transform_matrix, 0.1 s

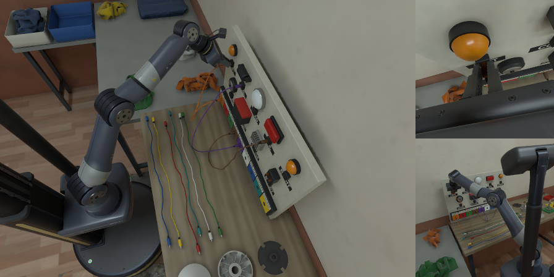R 687 281 309, 72 2 -70, 1 -100 -1, 12. Base. Camera 393 -395 925, 17 49 -86, 96 -27 4
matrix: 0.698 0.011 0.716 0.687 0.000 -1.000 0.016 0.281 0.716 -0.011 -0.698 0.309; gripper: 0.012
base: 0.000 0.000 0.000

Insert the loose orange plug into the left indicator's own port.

matrix: 0.699 0.011 0.715 0.686 0.001 -1.000 0.015 0.281 0.716 -0.010 -0.699 0.310; gripper: 0.023
